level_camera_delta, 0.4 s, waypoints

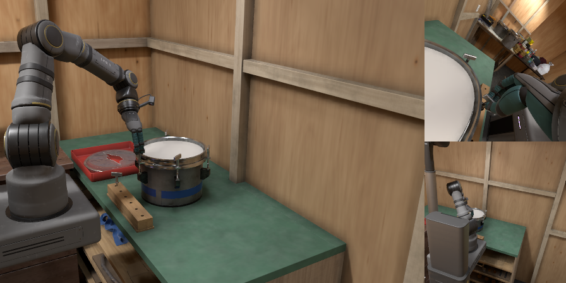R -209 437 1207, 8 100 -2, 24 -4 -97, 7, tips 13 29 104, 20 49 105, 6 48 105. Base. Camera 618, 1 32 95, 100 -2 0

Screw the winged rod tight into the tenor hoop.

R500500500500500500522t500489500i500511500m500512500
